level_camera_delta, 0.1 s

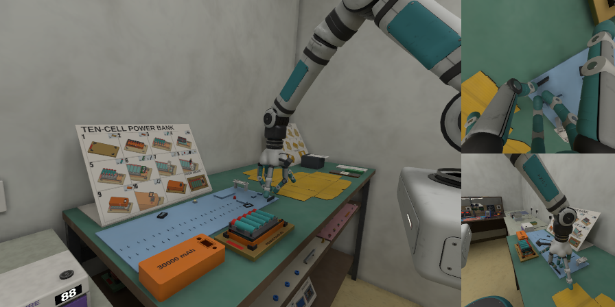R 159 256 792, 0 100 -1, -80 1 60, 13, tips 0 -15 146, 111 -36 131, 8 12 147, -9 12 147, -113 -36 129. Base. Camera 305, 1 16 99, 100 -3 0

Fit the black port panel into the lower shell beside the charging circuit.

R500506501500500500499t500500500i502499498m500500500r500500499l500500500 B500500500
